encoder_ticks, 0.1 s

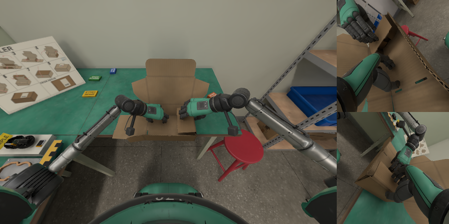R joints 27 51 -34 121 74 -60 -51, 419 -100 886, 33 8 -94, 2 100 9, 44, tips 17 20 125, 20 84 124, 4 75 125, -12 71 122, -28 73 109. L joints 26 32 -36 109 56 -67 -52, 445 58 819, 29 1 -96, -6 100 -1, 45, tips 15 -17 124, 22 -78 125, 6 -76 125, -10 -40 66, -22 -39 60. Torso joints 262. Base. Head 0 46. Camera 114 2 1310, 62 0 -78, 0 -100 0
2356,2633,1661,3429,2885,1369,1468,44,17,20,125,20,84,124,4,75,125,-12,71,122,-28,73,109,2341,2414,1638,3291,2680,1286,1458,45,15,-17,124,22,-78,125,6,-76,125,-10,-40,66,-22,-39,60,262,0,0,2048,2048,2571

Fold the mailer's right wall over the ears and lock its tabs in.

2361,2630,1672,3408,2954,1351,1466,24,16,34,122,21,70,125,4,72,125,-12,70,122,-28,72,109,2343,2417,1640,3297,2683,1283,1461,51,15,-17,124,27,-89,126,6,-76,125,-10,-40,67,-21,-39,60,261,0,0,2048,2048,2571
